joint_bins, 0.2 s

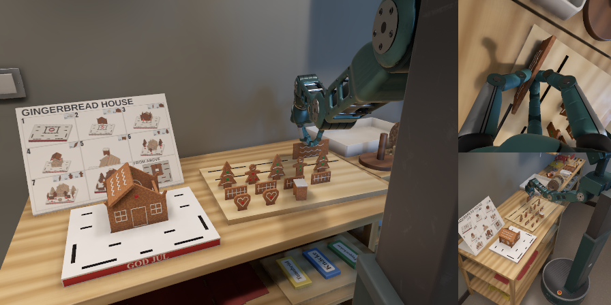R joints 0 54 47 -4 -57 157, 732 -51 74, 10 -33 -94, -96 -30 0, 4, tips 0 -14 153, 7 4 152, -8 4 150. Torso joints 635. Base. Camera -325 243 448, 93 0 -36, -1 -100 -2

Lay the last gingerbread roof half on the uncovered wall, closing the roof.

128 128 127 128 130 128 0 128 128 128 129 128 128 127 128 128 140 128 128 128
